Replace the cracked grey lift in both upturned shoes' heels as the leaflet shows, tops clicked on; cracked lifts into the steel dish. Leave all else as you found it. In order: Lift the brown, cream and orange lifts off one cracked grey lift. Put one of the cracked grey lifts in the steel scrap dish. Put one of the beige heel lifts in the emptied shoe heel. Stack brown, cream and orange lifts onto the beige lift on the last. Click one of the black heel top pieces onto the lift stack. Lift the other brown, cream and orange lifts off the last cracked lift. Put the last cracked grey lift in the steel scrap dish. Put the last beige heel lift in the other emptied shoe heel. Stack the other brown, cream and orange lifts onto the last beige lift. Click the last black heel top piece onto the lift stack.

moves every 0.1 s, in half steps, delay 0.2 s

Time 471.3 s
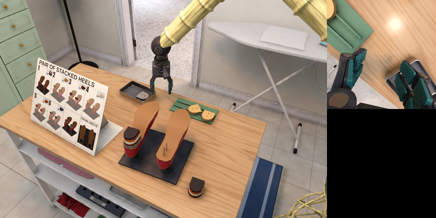C542 R500687494500600501401500513068e578539466

R570504465500570498500
R570504465500570498500
R568502465498568500500
R572504464498568500500
R572508466500566498500e500474459
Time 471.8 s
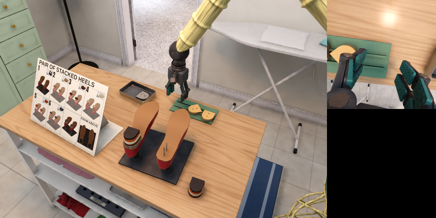C542 R519687484499600501430499571068e578528452

R556514472500558498500e495486468
R538516480498546500500
R521520491498528500500
R512524495
R505516497500502498500
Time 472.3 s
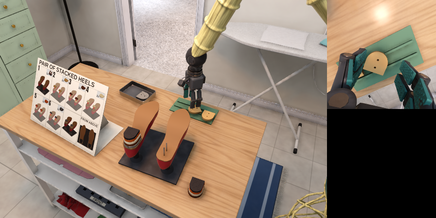C542 R534690477499600500476500597068e577525445

hold
hold
R500502498
hold
R500502500
